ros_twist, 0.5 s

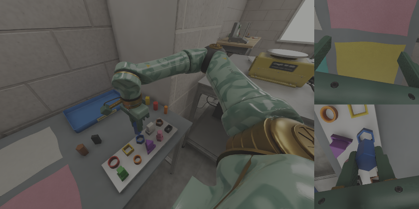R 436 -195 119, -1 0 -100, 100 6 -1, 27. L 451 296 180, -1 0 -100, -99 12 1, 110. Base. Camera 181 -60 460, 55 -54 -63, -70 -71 0

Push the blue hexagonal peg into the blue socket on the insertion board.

right_twist: {linear: {x: -0.003, y: -0.003, z: -0.040}, angular: {x: 0.00, y: 0.00, z: 0.01}}
right_gripper: {position: 0.000}
left_twist: {linear: {x: 0.000, y: 0.000, z: 0.000}, angular: {x: 0.00, y: 0.00, z: 0.00}}
left_gripper: {position: 0.110}
cmd_vel: {linear: {x: 0.000, y: 0.000}, angular: {z: 0.000}}
